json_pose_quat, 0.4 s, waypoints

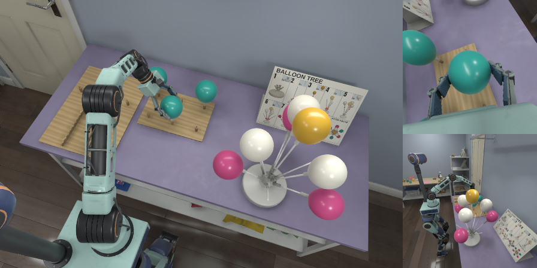R 616 -5 154, -5 -57 -82, -100 8 0, 97. Base. Camera -66 -295 1225, 48 10 -87, 28 -96 5
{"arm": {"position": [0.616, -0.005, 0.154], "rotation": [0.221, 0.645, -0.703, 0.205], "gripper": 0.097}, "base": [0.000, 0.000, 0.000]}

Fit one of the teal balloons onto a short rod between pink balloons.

{"arm": {"position": [0.613, -0.017, 0.198], "rotation": [0.217, 0.643, -0.706, 0.200], "gripper": 0.091}}
